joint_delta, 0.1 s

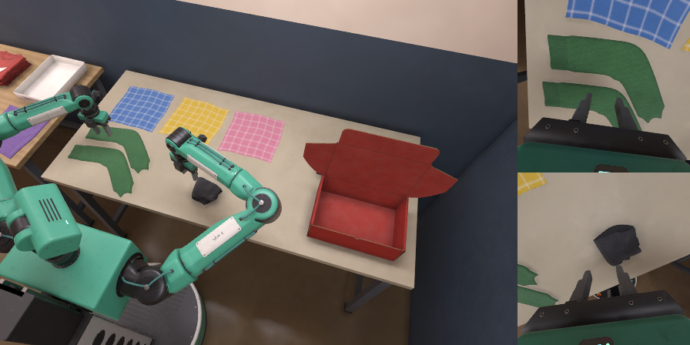R joints 113 41 -96 113 110 -92 88, 500 -156 957, -1 0 -100, -29 -96 0, 46. L joints 111 51 -103 96 104 -93 50, 600 308 926, -1 0 -100, 10 -99 0, 44. Torso joints 463. Base. Camera -66 -609 2019, 52 16 -84, 30 -95 1

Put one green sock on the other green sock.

R486440498478493522579497 L491513499483489500475500 B500500500
